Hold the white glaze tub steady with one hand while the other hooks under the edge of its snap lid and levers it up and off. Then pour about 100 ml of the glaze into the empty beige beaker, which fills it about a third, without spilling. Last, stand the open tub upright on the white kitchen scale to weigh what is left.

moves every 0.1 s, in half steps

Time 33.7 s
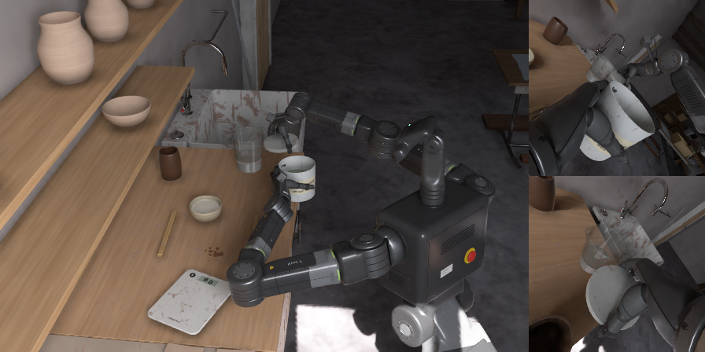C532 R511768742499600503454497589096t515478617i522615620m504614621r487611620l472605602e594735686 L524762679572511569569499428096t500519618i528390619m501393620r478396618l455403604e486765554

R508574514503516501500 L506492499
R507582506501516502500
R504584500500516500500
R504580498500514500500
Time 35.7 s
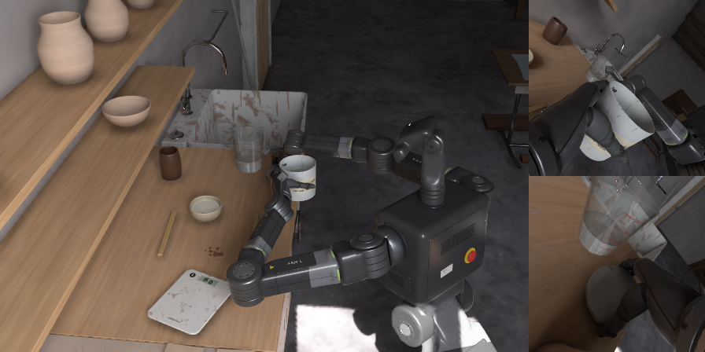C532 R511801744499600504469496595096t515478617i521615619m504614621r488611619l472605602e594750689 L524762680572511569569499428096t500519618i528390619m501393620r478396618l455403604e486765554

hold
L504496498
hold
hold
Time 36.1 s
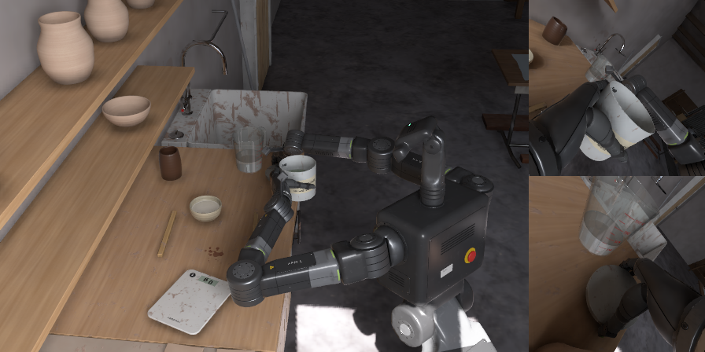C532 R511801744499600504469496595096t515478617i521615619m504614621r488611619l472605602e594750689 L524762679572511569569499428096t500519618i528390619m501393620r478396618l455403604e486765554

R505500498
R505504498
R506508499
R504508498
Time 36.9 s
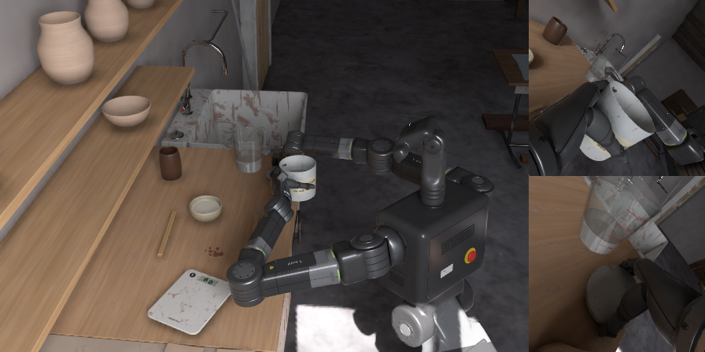C532 R511802744499600504469496595096t515478617i521615620m504614621r488611620l472605602e594751689 L524762679572511569569499428096t500519618i528390619m501393620r478396618l455403604e486765554

hold
hold
hold
Rt500502501i499491503m500498500r500497501
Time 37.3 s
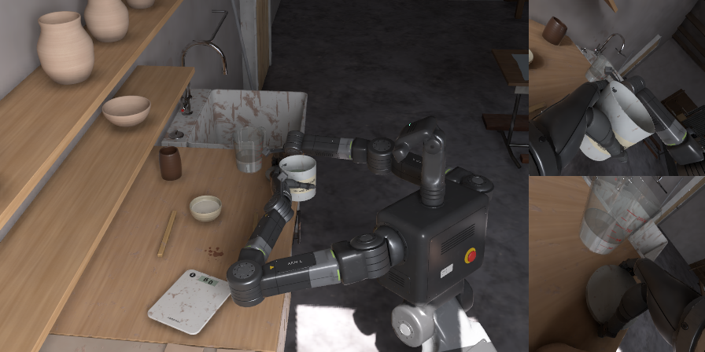C532 R511802744499600504469496595096t515478617i522615620m504614621r488610620l472605602e594751689 L524762679572511569569499428096t500519618i528390619m501393620r478396618l455403604e486765554

Rt500501500i500497501m500499500r500499500
Rt500499500i500501500m500501500r500501500
Rt498499499i500501499m500502499r500502499l500502499
Rt499498498i500501499m500502498r500502499l500503498
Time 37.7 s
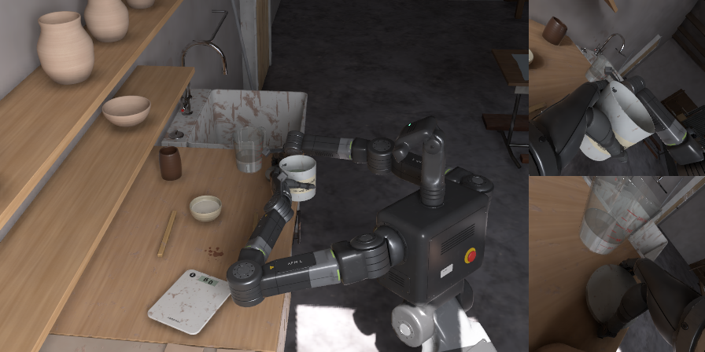C532 R511802744499600504469496595096t516476617i522617619m504616621r487612619l472605602e594751689 L524762679572511569569499428096t500519618i528390619m501393620r478396618l455403604e486765554

Rt500497498i500501499m500502498r501502498l500504497
Rt500494496i499507494m500506495r501508494l501505496
Rt498494496i499508493m500507495r500510492l500509492
Rt500496497i499505495m500505496
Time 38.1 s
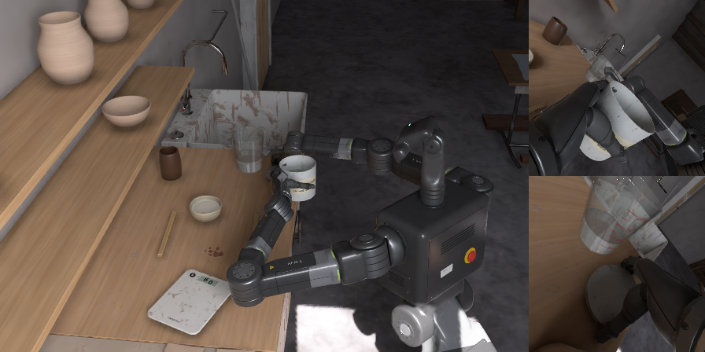C532 R511802744499600504469496595096t515470613i521623613m504622616r488620613l473609599e594751689 L524762679572511569569499428096t500519618i528390619m501393620r478396618l455403604e486765554

Rt500500499i500501499
Rt501501501i500499501
Ri500499501r500501500l499504497
hold
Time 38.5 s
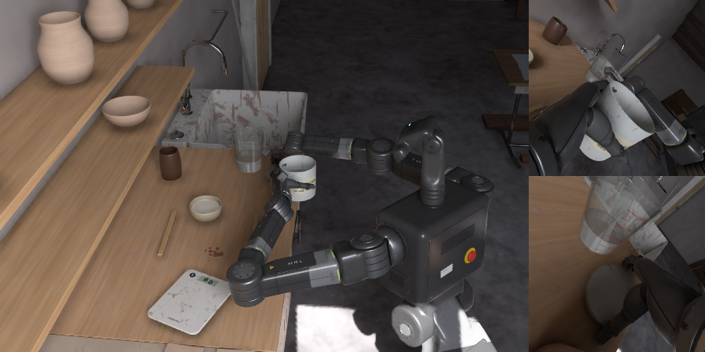C532 R511802744499600504469496595096t515470613i521624613m504624614r488624610l472615594e594751689 L524762679572511569569499428096t500519618i528390619m501393620r478396618l455403604e486765554

R505490498l499504496
R505480498l499504496
R507466497
R510456493500498500500
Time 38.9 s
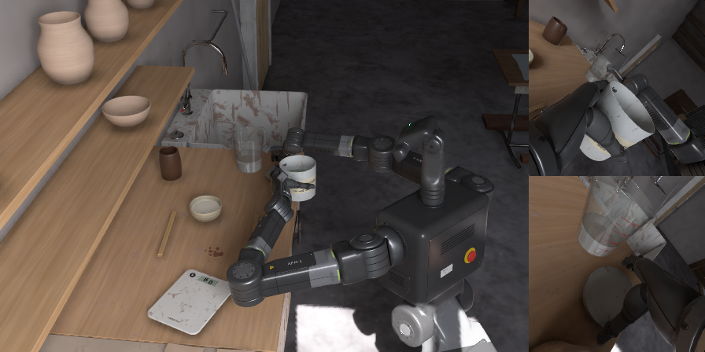C532 R512799744499600504469496595096t515470613i521623613m504624614r488624610l471620590e595749690 L524762679572511569569499428096t500519618i528390619m501393620r478396618l455403604e486765554

R520446485503494501500
R531440477504490505500e563470553
R544440467508486508500
R556442458508482508500
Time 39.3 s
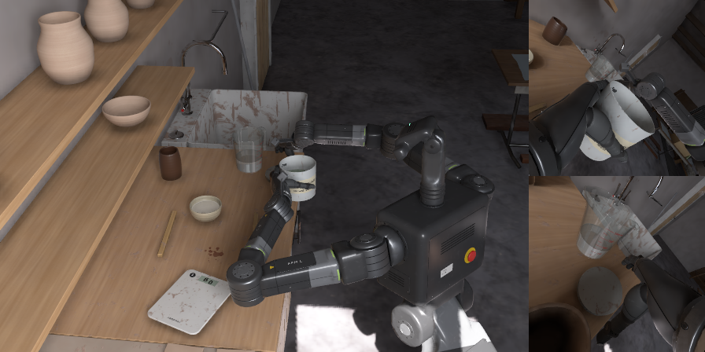C532 R518787739496600508462491592096t515470613i521623613m504624614r488624610l471620589e607743699 L524762679572511569569499428096t500519618i528390619m501393620r478396618l455403604e486765554

R567450448510478507500
R573452442510476509500
R576454440511474510500e602472538
R576454440511472510500
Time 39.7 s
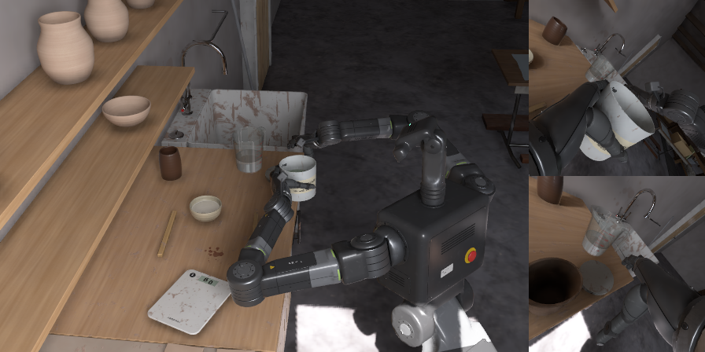C532 R531777728487598516448480583096t515470613i521623613m504624614r488624610l471620589e627737709 L524762679572511569569499428096t500519618i528390619m501393620r478396618l455403604e486765554

R576456440510472509500
R574456441510474509500
R573456442512474508500
R574456441513474510500e588490507
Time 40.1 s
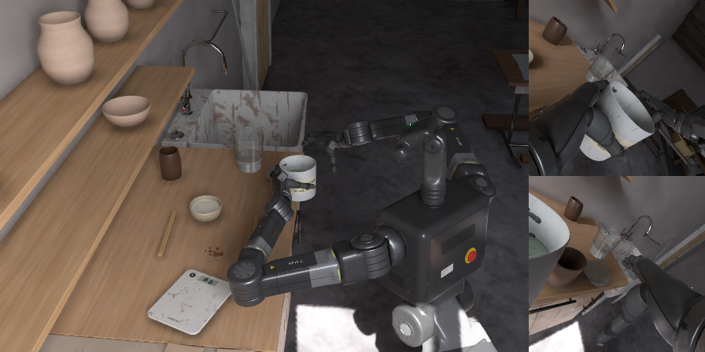C532 R546768717477595521436469570096t515470613i521623613m504624614r488624610l471620589e647734713 L524762679572511569569499428096t500519618i528390619m501393620r478396618l455403604e486765554

R573456442510474509500e585490499
R570460445510476509500e582494497
R559466454510480507500e567496494
R547472464507484506500
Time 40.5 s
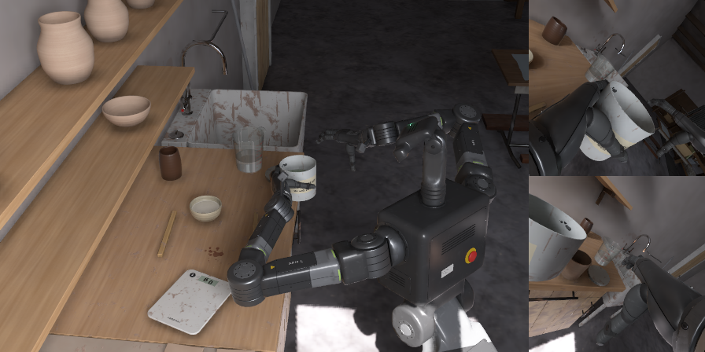C532 R558761707468591525428460557096t515470613i521623613m504624614r488624610l471620589e663733713 L524762679572511569569499428096t500519618i528390619m501393620r478396618l455403604e486765554

R533480475503488503500
R521488484503492501500
R509492491
hold
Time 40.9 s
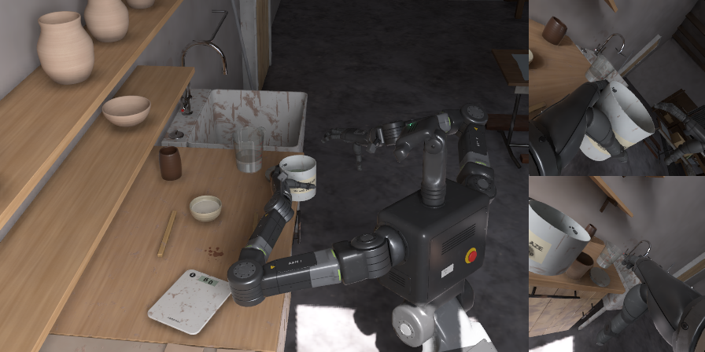C532 R562759704466591525426458552096t515470613i521623613m504624614r488624610l471620589e669733712 L524762680572511569569499428096t500519618i528390619m501393620r478396618l455403604e486765554

hold
hold
hold
hold
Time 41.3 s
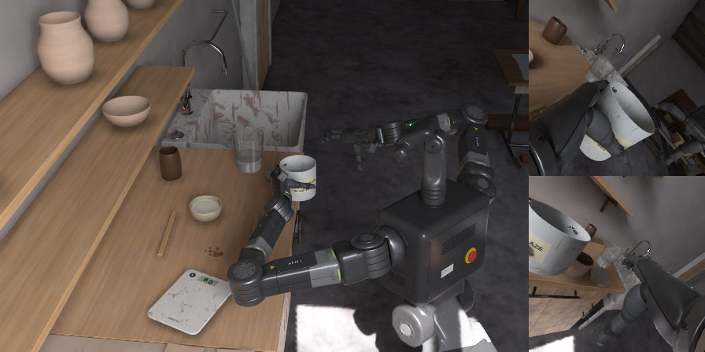C532 R561759704466591524426458552096t515470613i521623613m504624614r488624610l471620589e669733712 L524762680572511569569499428096t500519618i528390619m501393620r478396618l455403604e486765554

hold
hold
L509496500
L516494502498500501500
L519492504495500498500
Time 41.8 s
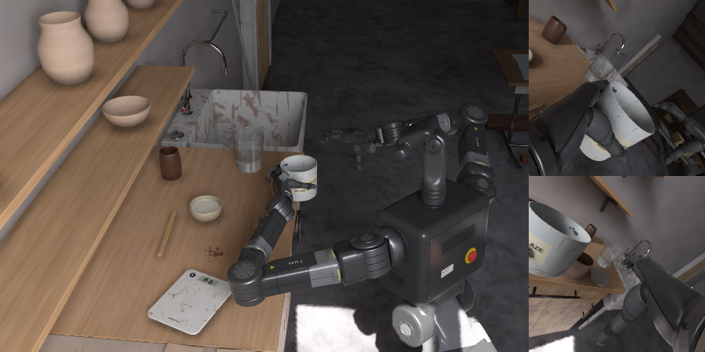C532 R561759704466591524426458552096t515470613i521623613m504624614r488624610l471620589e669733712 L525762680572511569570499428096t500519618i528390619m501393620r478396618l455403604e486765555

L517490510491500495500
L511490515485500491500
L502486519480500489500
L494486520479500487500
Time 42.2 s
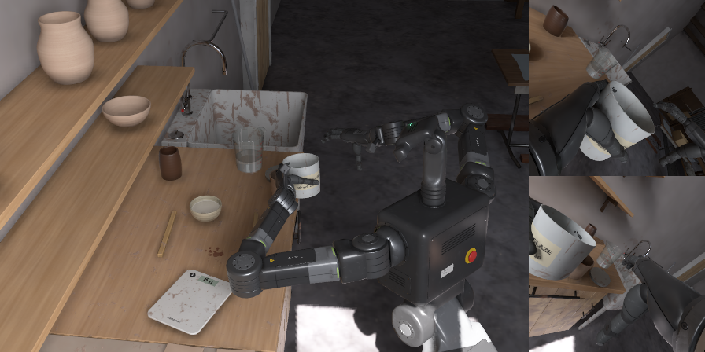C532 R561759704466591524426458552096t515470613i521623613m504624614r488624610l471620589e669733712 L527761683572514568569488429096t500519618i528390619m501393620r478396618l455403604e484760559

L491488519479500487500
L488490518476500486500
L487490519476500486500e501448526
L489492520477500488500e501456528
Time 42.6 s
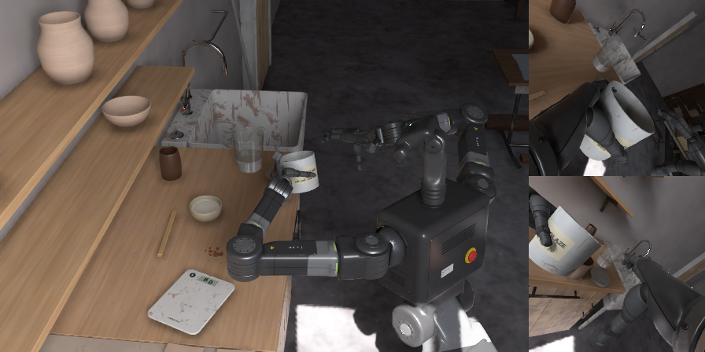C532 R561759704466591524426458552096t515470613i521623613m504624614r488624610l471620589e669733712 L525760687574517565567470432096t500519618i528390619m501393620r478396618l455403604e484750564

R504496498 L490494517477500488500e502464525
L492494517476500486500
L491496515476500486500
L492496512479500487500
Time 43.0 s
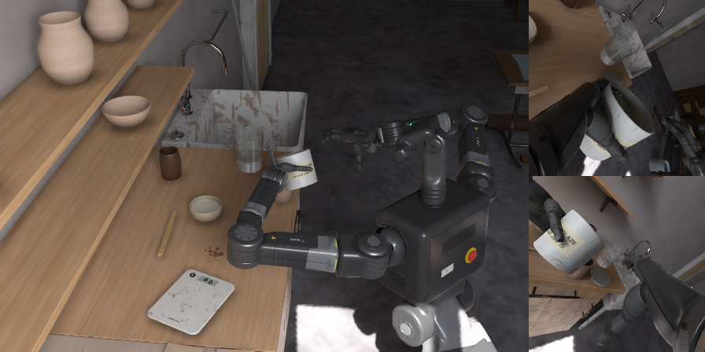C532 R562758704466591524426458552096t515470613i521623613m504624614r488624610l471620589e669733712 L523760691576521562563454438096t500519618i528390619m501393620r478396618l455403604e484745569

L493494510483500490500
L497494508488500492500
L499494503493500494500
L502496499497500497500
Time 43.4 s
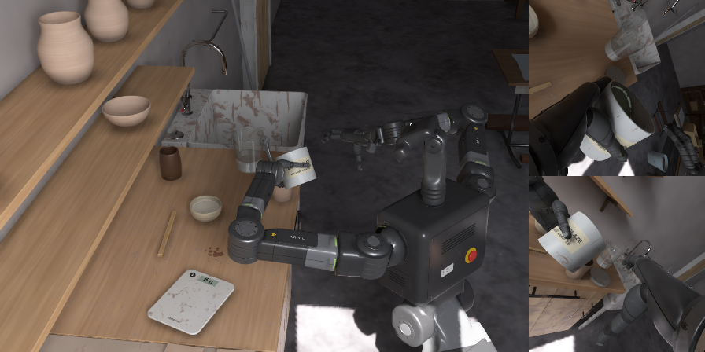C532 R562759704466591524426458552096t515470613i521623613m504624614r488624610l471620589e669733712 L521760693577522560560445442096t500519618i528390619m501393620r478396618l455403604e485744572

hold
hold
hold
hold
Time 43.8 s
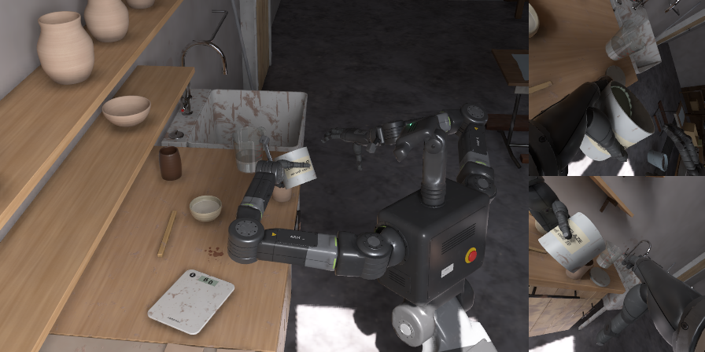C532 R562758704466591524426458552096t515470613i521623613m504624614r488624610l471620589e669733712 L521760693577522560560444443096t500519618i528390619m501393620r478396618l455403604e485744572

hold
hold
hold
hold
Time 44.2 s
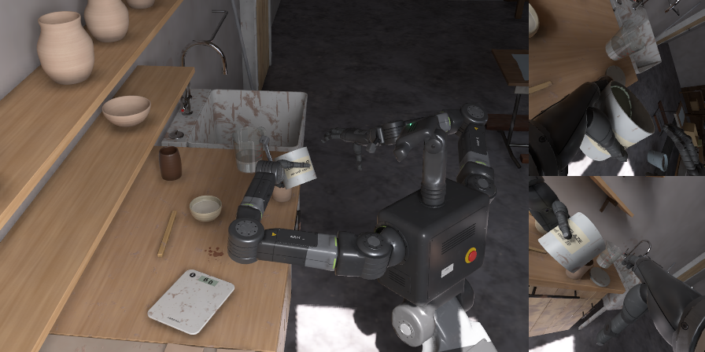C532 R562759704466591524426458552096t515470613i521623613m504624614r488624610l471620589e669733712 L521760693577522560560444443096t500519618i528390619m501393620r478396618l455403604e485744572

hold
R501498497
R499498498 L499494498
hold
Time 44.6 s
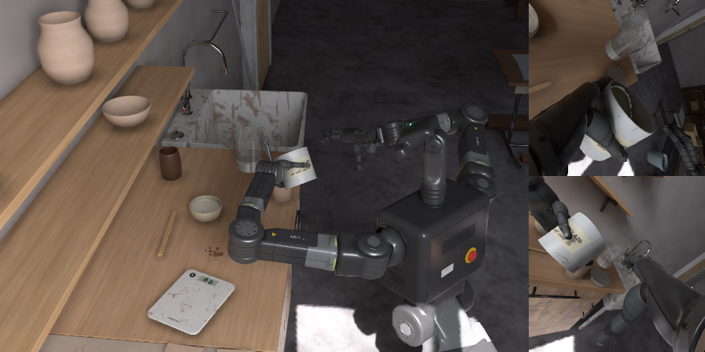C532 R561759704466591524426458552096t515470613i521623613m504624614r488624610l471620589e669733712 L521760693577522560560444443096t500519618i528390619m501393620r478396618l455403604e485744572

R501498497
hold
hold
hold
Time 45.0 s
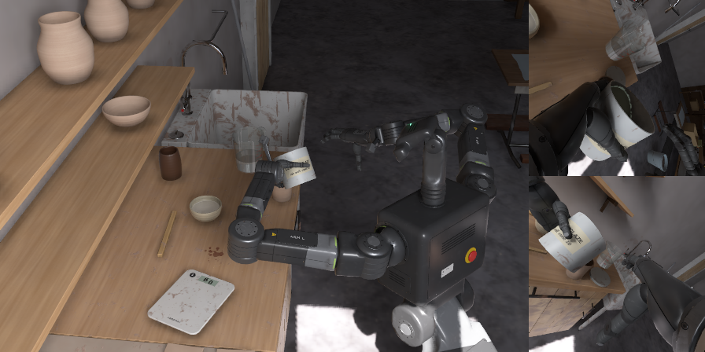C532 R561759704466591524426458552096t515470613i521623613m504624614r488624610l471620589e668733712 L521760693577522560560444443096t500519618i528390619m501393620r478396618l455403604e485744572

hold
hold
hold
hold
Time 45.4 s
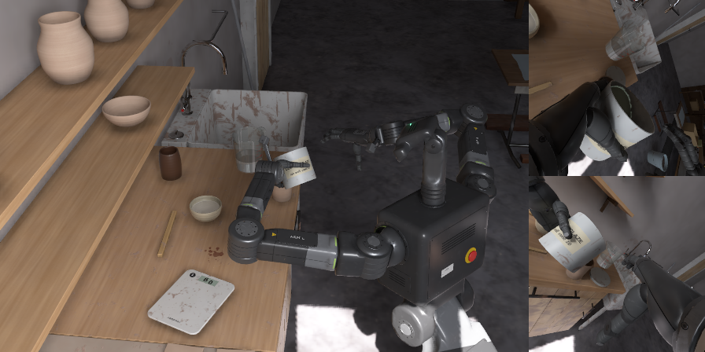C532 R561759704466591524426458552096t515470613i521623613m504624614r488624610l471620589e668733712 L521760693577522560560444443096t500519618i528390619m501393620r478396618l455403604e485744572

hold
hold
L502494499497500499500
L502494499494500496500
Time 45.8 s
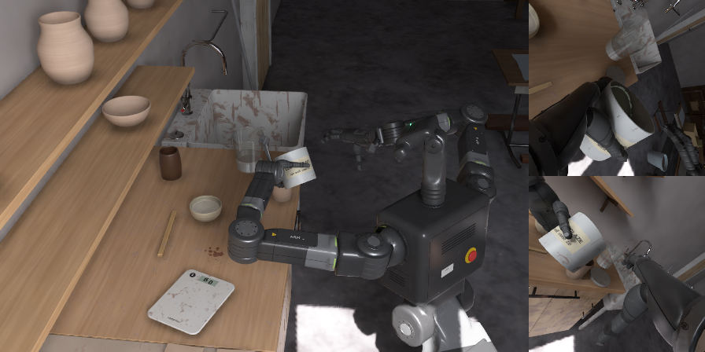C532 R561759704466591524426458552096t515470613i521623613m504624614r488624610l471620589e668733712 L521760693577522560560444443096t500519618i528390619m501393620r478396618l455403604e485744573

L500496500491500495500
L501496502489500494500
L501496502489498494500
L502494499491498495500
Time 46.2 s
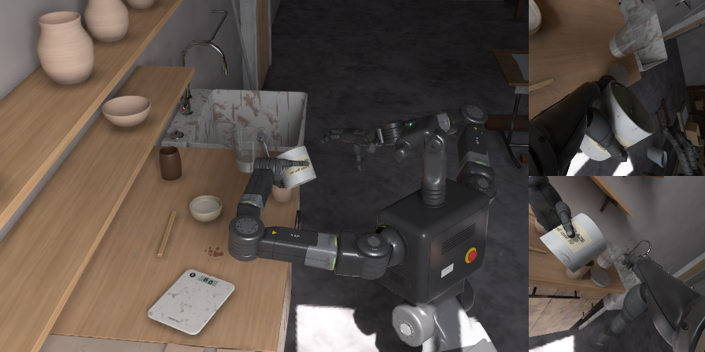C532 R561759704466591524426458552096t515470613i521623613m504624614r488624610l471620589e668733712 L521760693578523558558437447096t500519618i528390619m501393620r479396618l455403604e485744574

L501494497492500497500
L501494497494500496500
L502494499495500498500
L502494499495500498500
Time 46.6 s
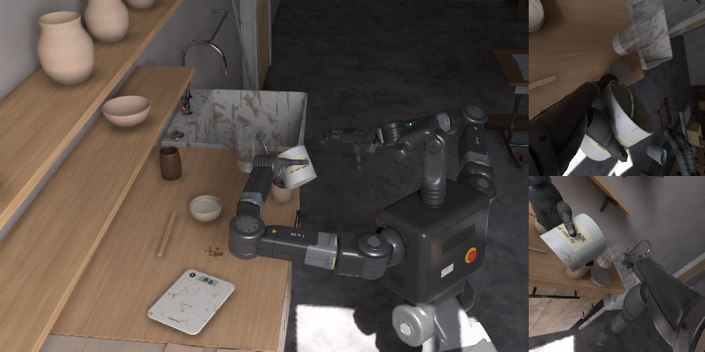C532 R561759704466591524426458552096t515470613i521623613m504624614r488624610l471620589e668733712 L521760693578523558556434450096t500519618i528390619m501393620r479396618l455403604e485743575

L502492499494500496500
L501492497494500496500
L501494497494500496500
L501494497495500498500
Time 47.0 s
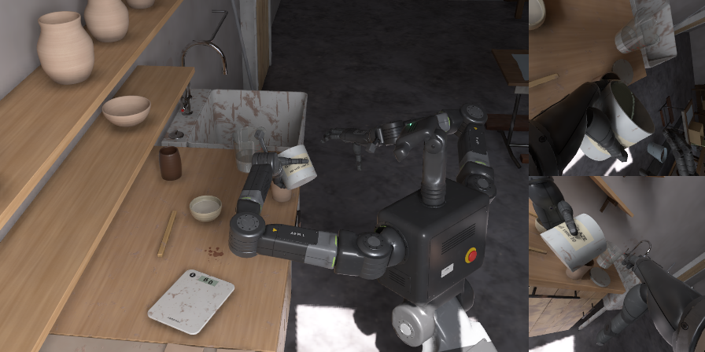C532 R561759704466591524426458552096t515470613i521623613m504624614r488624610l471620589e668733712 L521760693579524557555430453096t500519618i528390619m501393620r479396618l455403604e485742577

L502494499497500497500
L504494498497500497500
hold
hold
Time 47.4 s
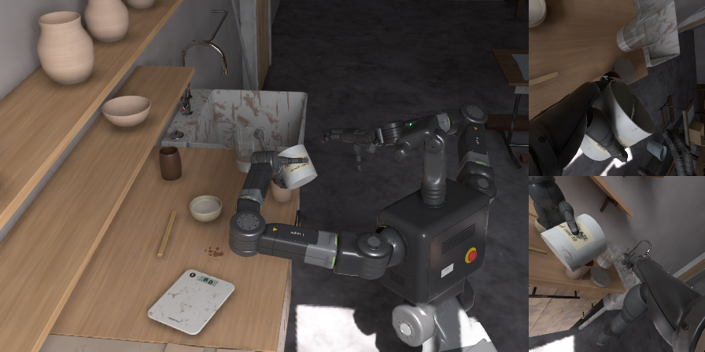C532 R561759704466591524426458552096t515470613i521623613m504624614r488624610l471620589e668733712 L521760694579524556553429455096t500519618i528390619m501393620r479396618l455403604e486742577

hold
hold
hold
hold
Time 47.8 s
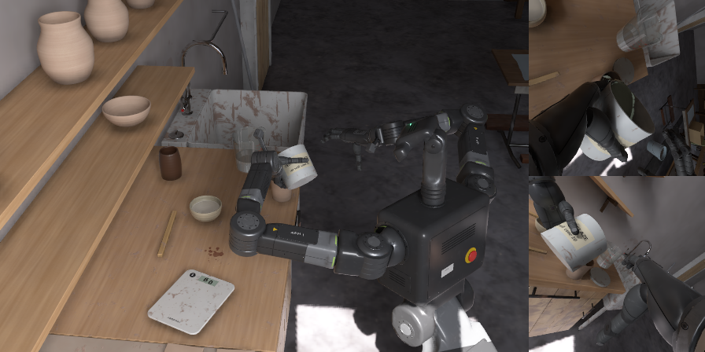C532 R561759704466591524426458552096t515470613i521623613m504624614r488624610l471620589e668733712 L521760694579524556553429455096t500519618i528390619m501393620r479396618l455403604e486742577

hold
hold
hold
hold
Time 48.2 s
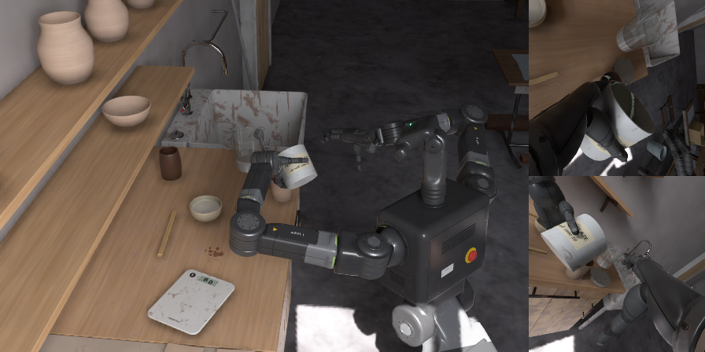C532 R561759704466591524426458552096t515470613i521623613m504624614r488624610l471620589e668733712 L521760694579524556553429455096t500519618i528390619m501393620r479396618l455403604e486742577

hold
hold
hold
hold
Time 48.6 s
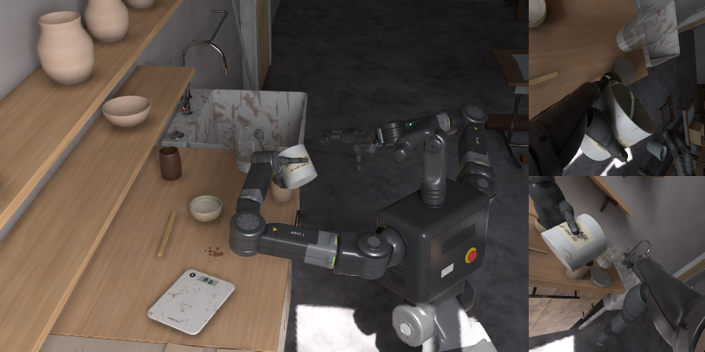C532 R561759704466591524426458552096t515470613i521623613m504624614r488624610l471620589e668733712 L521760694579524556553429455096t500519618i528390619m501393620r479396618l455403604e486742577

hold
hold
hold
hold
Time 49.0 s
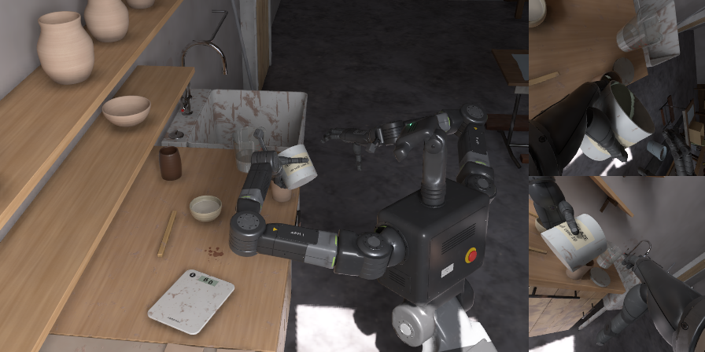C532 R561759704466591524426458552096t515470613i521623613m504624614r488624610l471620589e668733712 L521760694579524556553429455096t500519618i528390619m501393620r479396618l455403604e486742577

hold
hold
hold
hold
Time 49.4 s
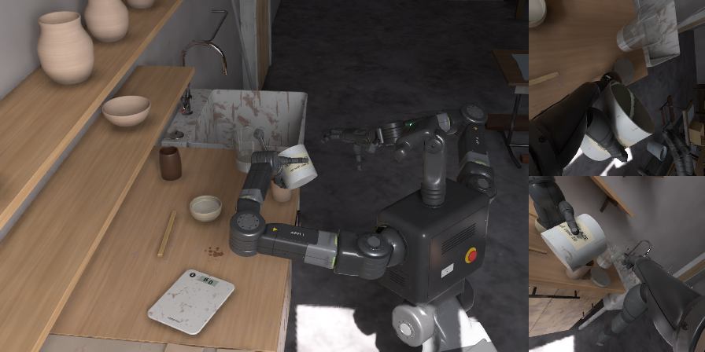C532 R561759704466591524426458552096t515470613i521623613m504624614r488624610l471620589e668733712 L521760694579524556553429455096t500519618i528390619m501393620r479396618l455403604e486742577

hold
hold
hold
hold
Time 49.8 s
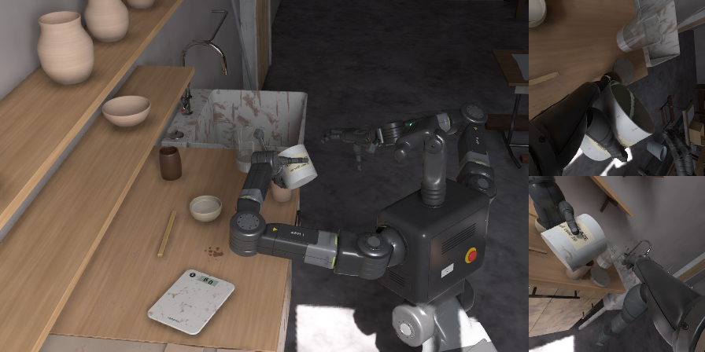C532 R561759704466591524426458552096t515470613i521623613m504624614r488624610l471620589e668733712 L521760694579524556553429455096t500519618i528390619m501393620r479396618l455403604e486742577

hold
hold
hold
hold
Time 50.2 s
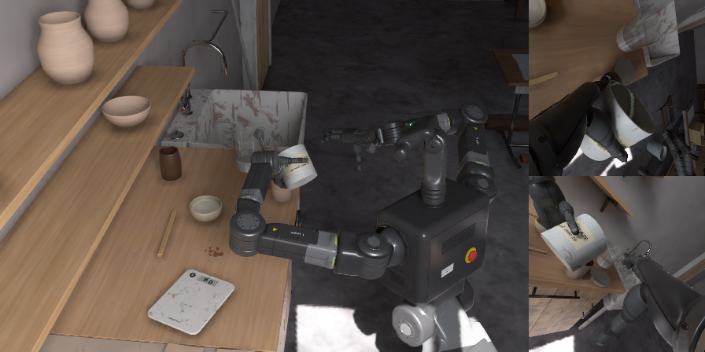C532 R561759704466591524426458552096t515470613i521623613m504624614r488624610l471620589e668733712 L521760694579524556553429455096t500519618i528390619m501393620r479396618l455403604e486742577

hold
L501496497503500503500
L499496498507500506500
L499498498512502508500
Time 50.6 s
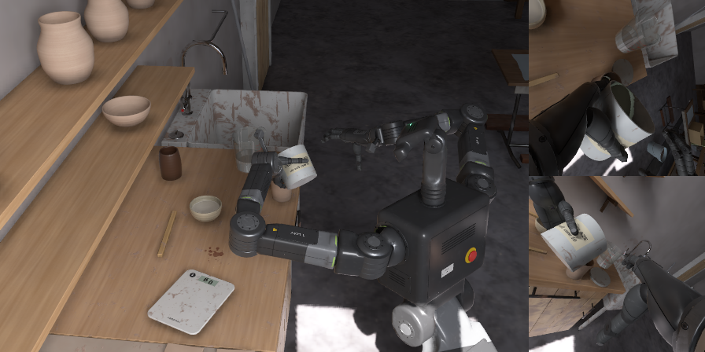C532 R561759704466591524426458552096t515470613i521623613m504624614r488624610l471620589e668733712 L521760694579524557554430454096t500519618i528390619m501393620r479396618l455403604e485743577

L501498497515502509500
L502496495516500511500e498500486
L506494493516500511500
L506494493514500507500
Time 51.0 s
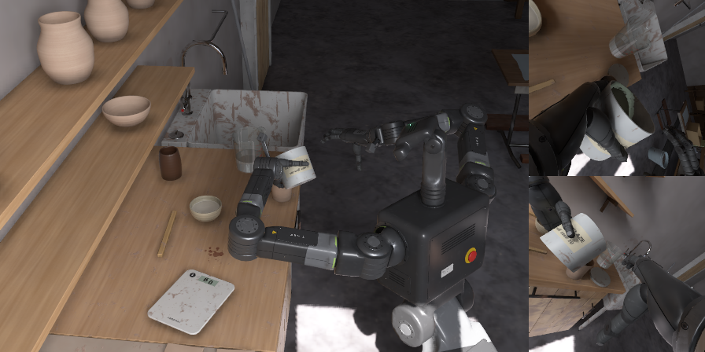C532 R561759704466591524426458552096t515470613i521623613m504624614r488624610l471620589e668733712 L521760693578523559559440446096t500519618i528390619m501393620r479396618l455403604e485743574

L504494494511500504500
L502496495
L503494497501500502500
hold
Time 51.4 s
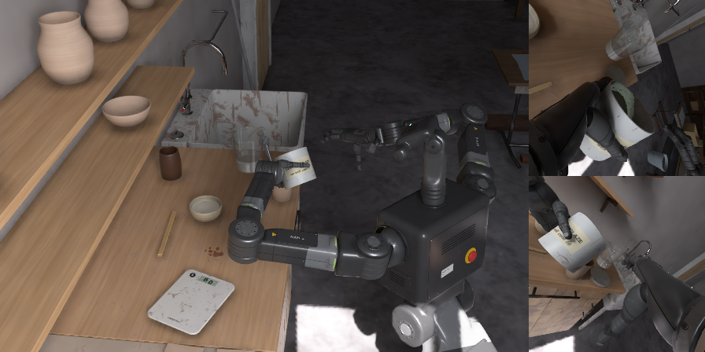C532 R561759704466591524426458552096t515470613i521623613m504624614r488624610l471620589e668733712 L521760693577522560560444443096t500519618i528390619m501393620r479396618l455403604e485744572

hold
hold
hold
hold
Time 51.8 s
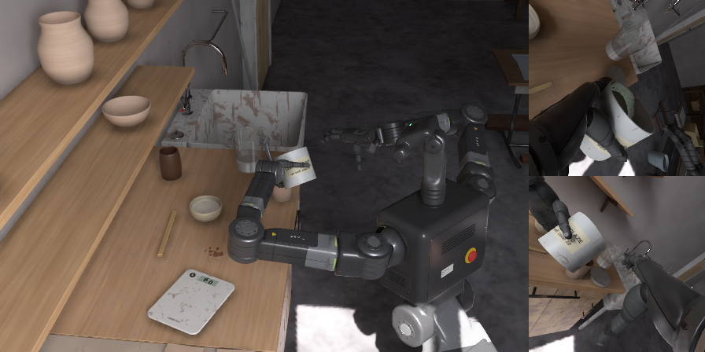C532 R561759704466591524426458552096t515470613i521623613m504624614r488624610l471620589e668733712 L521760693577522560560444443096t500519618i528390619m501393620r479396618l455403604e485744572

hold
hold
hold
hold
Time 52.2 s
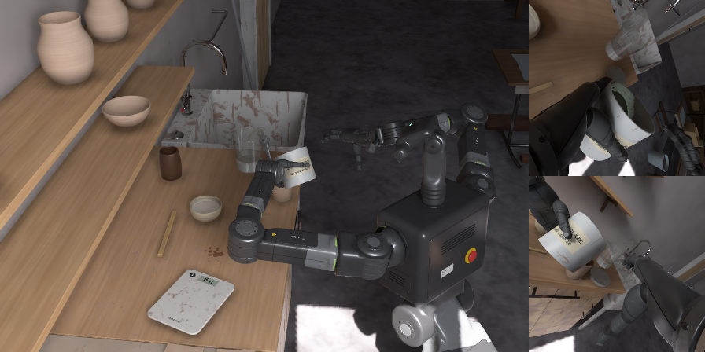C532 R561759704466591524426458552096t515470613i521623613m504624614r488624610l471620589e668733712 L521760693577522560560444443096t500519618i528390619m501393620r479396618l455403604e485744572

L503496497503500501500
L504496494505500502500
L505498491509500505500
L508496488512500508500
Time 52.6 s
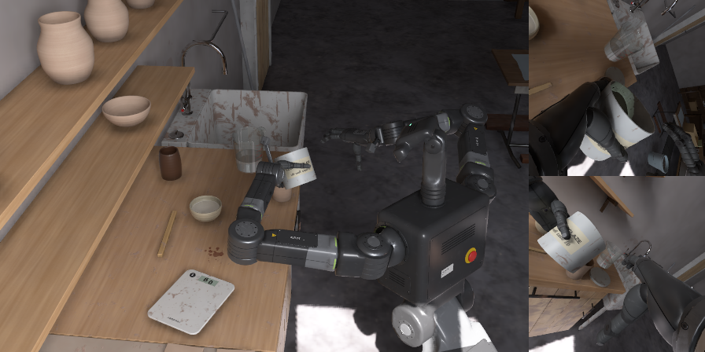C532 R561759704466591524426458552096t515470613i521623613m504624614r488624610l471620589e668733712 L521760692577522560561446441096t500519618i528390619m501393620r479396618l455403604e485745571

L510498483516500511500
L513498479521500513500
L515498476524500515500
L517498475527500516500
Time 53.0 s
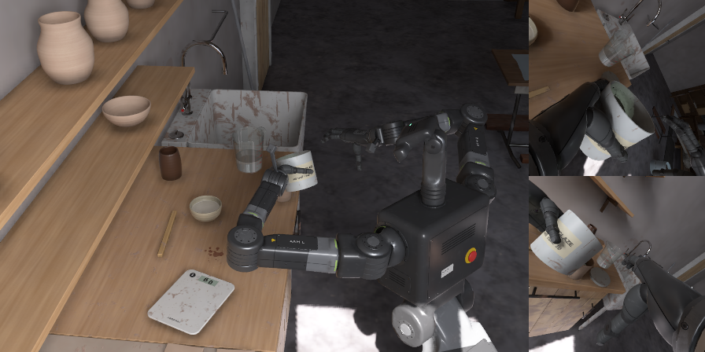C532 R561759704466591524426458552096t515470613i521623613m504624614r488624610l471620589e668733712 L523761689575520563565462435096t500519618i528390619m501393620r479396618l455403604e484747566

L518498472529500516500
L519498468527500516500
L511494460524498515500
L501492453522496514500
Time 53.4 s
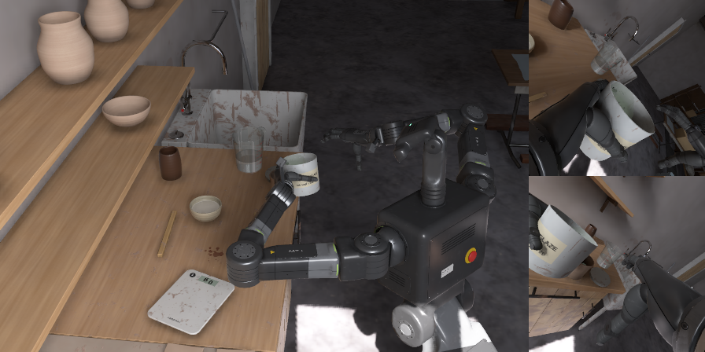C532 R561759704466591524426458552096t515470613i521623613m504624614r488624610l471620589e668733712 L526760683572516567569482430096t500519618i528390619m501393620r479396618l455403604e484755559

L488492444518494512500
L477490434515494509500
L463486422512490508500
L454484415507488506500
